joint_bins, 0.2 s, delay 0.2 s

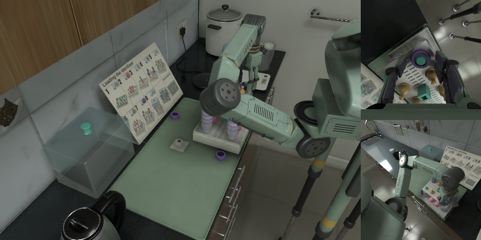R joints -23 118 58 117 50 102 29, 453 -248 1068, 0 0 -100, -71 70 0, 61. Torso joints 615. Base. Camera 461 786 1701, 20 -75 -64, -97 -24 -2

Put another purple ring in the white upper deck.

128 130 124 123 125 132 129 132 128 128 128 128
